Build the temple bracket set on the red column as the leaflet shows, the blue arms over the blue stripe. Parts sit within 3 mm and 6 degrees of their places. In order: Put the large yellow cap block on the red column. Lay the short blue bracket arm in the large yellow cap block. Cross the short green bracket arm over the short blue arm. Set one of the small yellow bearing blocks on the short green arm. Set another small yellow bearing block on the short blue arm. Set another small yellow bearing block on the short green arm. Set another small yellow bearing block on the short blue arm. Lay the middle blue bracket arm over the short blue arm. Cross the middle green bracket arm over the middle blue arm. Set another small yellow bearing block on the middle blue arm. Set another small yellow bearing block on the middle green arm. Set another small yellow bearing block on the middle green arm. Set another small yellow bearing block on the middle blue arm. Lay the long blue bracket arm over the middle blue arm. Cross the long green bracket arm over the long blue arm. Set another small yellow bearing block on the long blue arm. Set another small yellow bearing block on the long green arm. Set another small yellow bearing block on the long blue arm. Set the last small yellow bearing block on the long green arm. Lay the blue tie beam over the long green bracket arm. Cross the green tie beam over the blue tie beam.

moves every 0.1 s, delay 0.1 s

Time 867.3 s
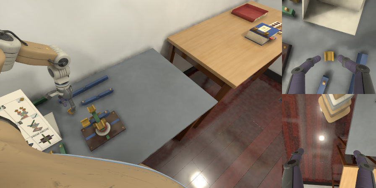C555 R600569281500600499439501579126t500426646i500574647e620494232 L401663343483595476419501559042t500530646i500471647e406555325 E523554

L501512498
L500508499t500496500i500505500
L500505499
L500502499t500496500i500505500
L500500499t500496500i500505500
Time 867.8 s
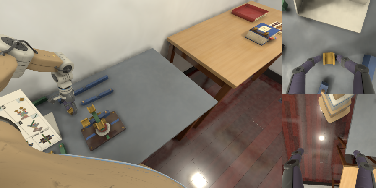C555 R600569281500600499439501579126t500426646i500574647e620494232 L401670343483596476419501558035t500526646i500475647e410560324 E523554

Lt500496500i500505500
Lt500496500i500505500
Lt500496500i500506500
Lt500497499i500506498
Lt500493498i500512496
Lt500490496i500517493
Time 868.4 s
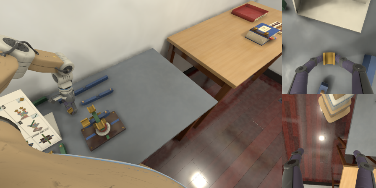C555 R600569281500600499439501579126t500426646i500574647e620494232 L401670343483596476419500559027t500522646i500479647e410561324 E523554

L501497498t500489496i500515494
L501496498t500488496i500516494
L500494499
L500491499
L500480498
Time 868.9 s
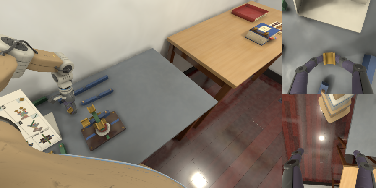C555 R600569281500600499439501579126t500426646i500574647e620494232 L401669343483596476419500559025t500522646i500481646e409559324 E523554

L502468498
L508458496
L515450492
L524449488
L533449486e495472501
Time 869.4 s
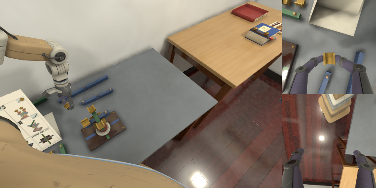C555 R600569281500600499439501579126t500426646i500574647e620494232 L404652342483596477419500559025t500522646i500481646e400547323 E523554

L541452485499503500500e505472505
L544456484499507501500e516470511
L548461483499511501500e526471514
L551464482499513500500e534471515
L554473481498513500500e542473516
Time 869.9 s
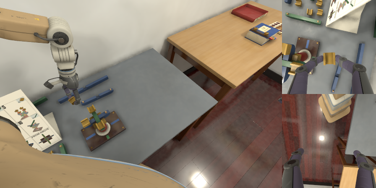C555 R600569281500600499439501579126t500426646i500574647e620494232 L425629335481596479425499566025t500522646i500481646e402532326 E523554

L557481480498513500500e551478516
L555493480499511500500e552492514
L553502482499508499500e551502511
L542511485
L530515489
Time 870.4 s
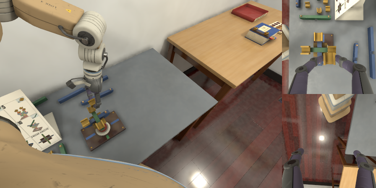C555 R600569281500600499439501579126t500426646i500574647e619494232 L452622326476596483440500580025t500522646i500481646e425524333 E523554

L516514493
L506511497
L501508499
L499504499
L499501499
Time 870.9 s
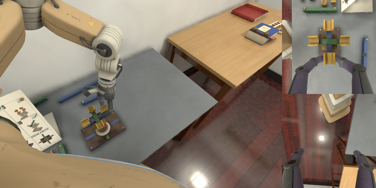C555 R600569281500600499439500579126t500426646i500574647e620494232 L461629323477596482441501580025t500522646i500481646e434530334 E523554

hold
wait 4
L498499500
hold
hold
hold
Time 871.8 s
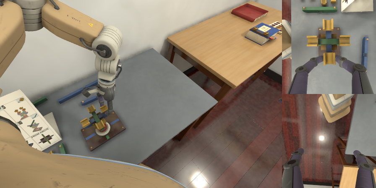C555 R600569281500600499439500579126t500426646i500574647e620494232 L460630324477596482441501580025t500522646i500481646e434530334 E523554

L500501498501501501500
L499502498
L499504498
L499504499
L499504499
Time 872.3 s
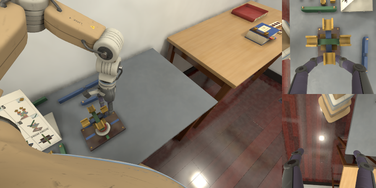C555 R600569281500600499439500579126t500426646i500574647e620494232 L460631324476596483441500581025t500522646i500481646e435531334 E523554

L499504499500501501500
L500503498
L501502498500501500500
L500501498
hold
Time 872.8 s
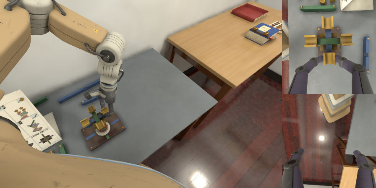C555 R600569281500600499439500579126t500426646i500574647e620494232 L460633323475595483442499582025t500522646i500481646e436533334 E523554

hold
L500499499500501500500
hold
hold
Lt500491497i500512496
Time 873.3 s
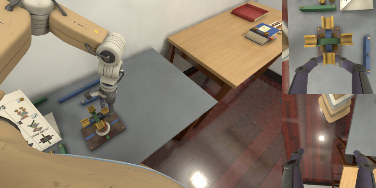C555 R600569281500600499439500579126t500426646i500574647e620494232 L460634323475595483443499582026t500522646i500480647e437533334 E523554

Lt500497499i500504499
Lt500501500i500499500
Lt500503500i500497500
Lt500505500i500495500
Lt500506500i500493500
Lt500503500i500495500
hold
L499499499
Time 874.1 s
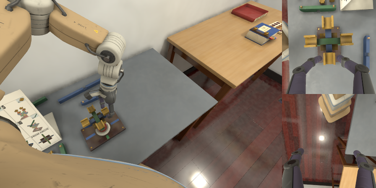C555 R600569281500600499439500579126t500426646i500574647e620494232 L460634323475595483443499582039t500529646i500473647e437533334 E523554

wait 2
L499495499
L499491499
L499484499
L498480502t500496500i500504500
L493480513
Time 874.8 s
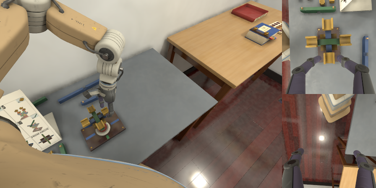C555 R600569281500600499439500579126t500426646i500574647e620494232 L460629323475595483443499582039t500528646i500473647e435529334 E523554

L487483526t500499500i500502500
L482491538502500498500t500496499i500507498
L479501545503501496500t500501500i500501500
L478515547505502494500t500496499i500506498e486505499
L478528544506502492500t500493498i500510497e482517500
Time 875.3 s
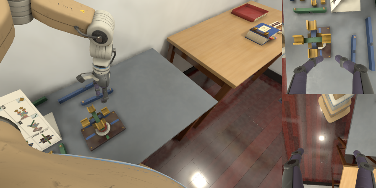C555 R600569281500600499439500579126t500426646i500574647e620494232 L454625339478596485443500582028t500524645i500479646e428526333 E523554

L480537539507502491500t500499500i500502500e480531499
L479543536507502490500i500495502e479538497
L479545533507502491500t500504502
L481539530506502492500
L483534526505502494500
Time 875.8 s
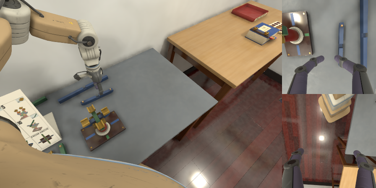C555 R600569281500600500439500579126t500426646i500574647e620494231 L444644360493600494446501584027t500523645i500479646e420540332 E523554

L487525521504501495500
L491516513e504520497
L495508506502500499500
L498502502
hold
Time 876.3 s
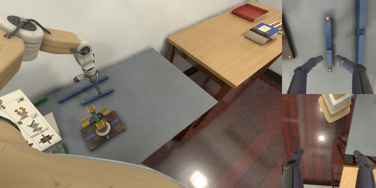C555 R600569281500600499439501579126t500426646i500574647e620494231 L437656370500600499447501585030t500524646i500477647e421550331 E523554

hold
L500499498
hold
hold
L501498498
hold
L501498498
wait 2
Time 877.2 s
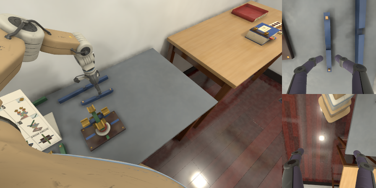C555 R600569281500600499439501579126t500426646i500574647e620494232 L438657370500600500447500585030t500523646i500477647e421551331 E523554

hold
L500503498
L500508498
L500513498
L500517498
L500518497
L500516497
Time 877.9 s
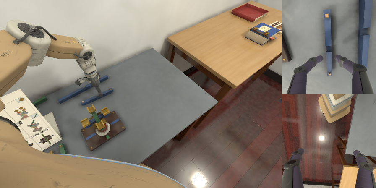C555 R600569281500600499439501579126t500426646i500574647e620494232 L438662370500600499447500585030t500523646i500477647e424555330 E523554

L500512498
L500508499t500495500i500505500
L500504499
L500502499t500495500i500505500
Lt500495500i500505500
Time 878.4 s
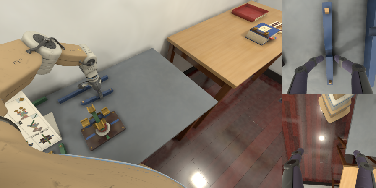C555 R600569281500600499439501579126t500426646i500574647e620494232 L438669370500600500447500585022t500519646i500481647e428561329 E523554

L500499498t500495500i500505500
Lt500495500i500505500
Lt500495498i500508497
Lt500484492i500524488
Lt500474485i500538476
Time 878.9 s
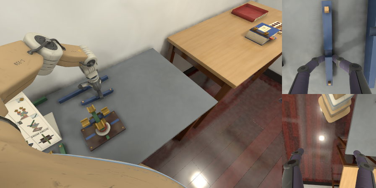C555 R600569281500600499439501579126t500426646i500574647e620494232 L438670370500600500447500585014t500515646i500484647e428562329 E523554

Lt500471483i500541473
L500497498
L500495498
L500491498
L500488498i500541473
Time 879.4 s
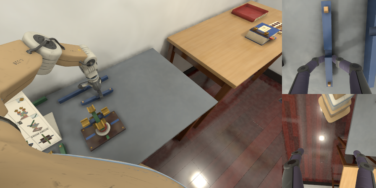C555 R600569281500600499439501579126t500426646i500574647e620494232 L438669370500600500448500585011t500513645i500485646e428561329 E523554

L500485498
L499482498
L500481498
L500482498
L500485499
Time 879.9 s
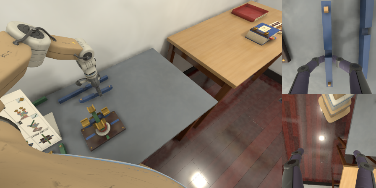C555 R600569281500600499439501579126t500426646i500574647e620494232 L438661370500600500447500585011t500513645i500485646e423555330 E523554

L500489498
hold
hold
hold
L500495496
L501491492
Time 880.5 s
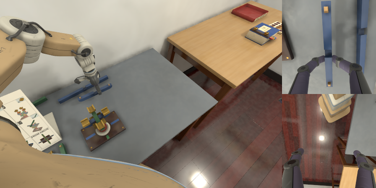C555 R600569281500600499439501579126t500426646i500574647e620494232 L438658369500600500447500585011t500513645i500485646e421552330 E523554

L502483484
L503475476
L505464470500499499500
L507455465499498500500e475472494
L510450463498498500500e480472494
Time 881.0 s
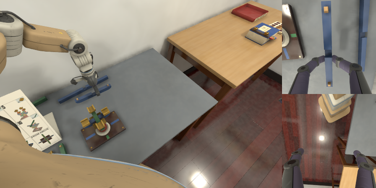C555 R600569281500600499439501579126t500426646i500574647e620494231 L439648361500600500447500585011t500513645i500485646e410544329 E523554

L512449460497498500500e484473493
L515454457498497500500
L517462453498497501500
L519473449497498501500
L520484448497498501500e513489506
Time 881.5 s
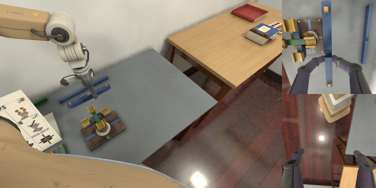C555 R600570281500600499439501579126t500426646i500574647e620495232 L446625340500600499443501582011t500513645i500485646e401532325 E523554

L518495454e518492508
L514502464498499500500e519496508
L509507477498499500500
L504509488
L501507496
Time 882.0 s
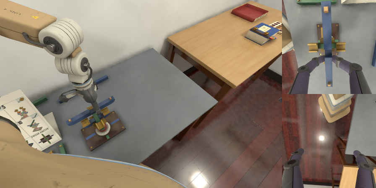C555 R600569281500600500439500579126t500426646i500574647e620494232 L454623320499600497442502581011t500513645i500485646e408529328 E523554

L500504498
hold
hold
L500499499
hold
hold
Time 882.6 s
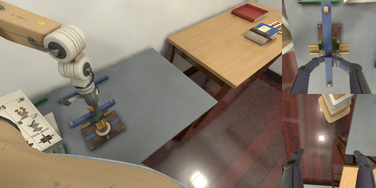C555 R600569281500600499439500579126t500426646i500574647e620494232 L454625319499600496441503581011t500513645i500485646e408531329 E523554

L500501499
L500503499501501500500
L500505499
L500505499
L499505499t500473485
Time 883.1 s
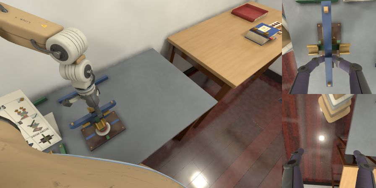C555 R600569281500600499439500579126t500426646i500574647e620494232 L454628319499600497442502582011t500513645i500485646e409532329 E523554

L499504499
L500503499
L501502499
L500501498
L500500498
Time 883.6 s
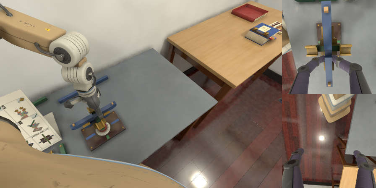C555 R600569281500600499439501579126t500426646i500574647e620494232 L454630319499600497442502581011t500513645i500485646e409534329 E523554

hold
L500499499
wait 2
Lt500486494i500523489
Lt500501500i500501500
Lt500502500i500498500
Lt500504500i500496500
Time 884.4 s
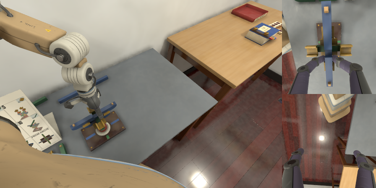C555 R600569281500600499439500579126t500426646i500574647e620494232 L454630319499600497442502581014t500515645i500484646e409534329 E523554

Lt500505500i500495500
Lt500506500i500495500
Li500497500
hold
hold
